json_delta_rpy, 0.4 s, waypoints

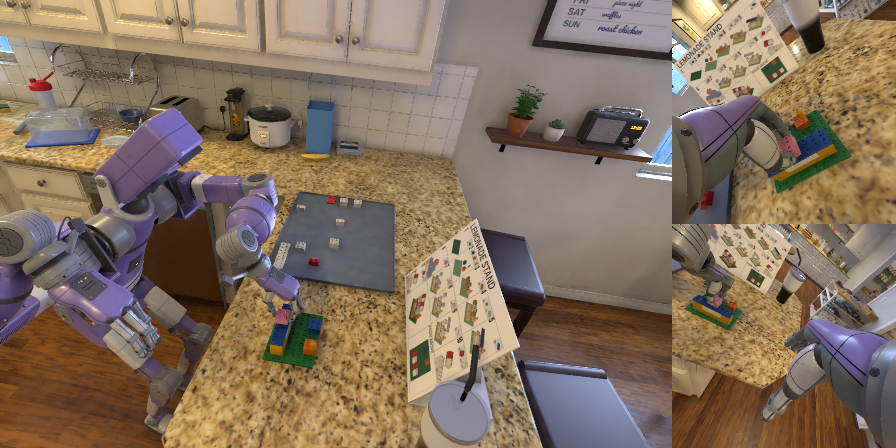R 382 -334 245, 0 0 -100, 100 0 0, 96, tips 15 -12 123, 21 106 124, 4 106 125, -13 107 122. L 577 -88 87, 1 -1 -100, -99 -15 -1, 25, tips 15 -27 124, 24 -67 126, 7 -67 125, -10 -43 56. Base. Camera 811 -610 782, -18 79 -58, 96 27 8

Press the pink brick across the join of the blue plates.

{"right": {"position": {"x": -0.3, "y": 0.3, "z": -0.1}}, "left": {"position": {"x": 0.0, "y": 0.0, "z": -10.0}, "rotation": {"roll": -0.9, "pitch": -0.1, "yaw": 0.2}, "grip": 0.11, "thumb": {"thumb_x": 4.7, "thumb_y": -36.7, "thumb_z": -16.5}, "index": {"index_x": -2.5, "index_y": 20.1, "index_z": -7.1}, "middle": {"middle_x": -1.1, "middle_y": 18.9, "middle_z": -8.0}, "ring": {"ring_x": 0.0, "ring_y": 0.0, "ring_z": -0.1}}, "base": {"forward": 0.1, "left": -0.1, "turn_left": 0.0}}
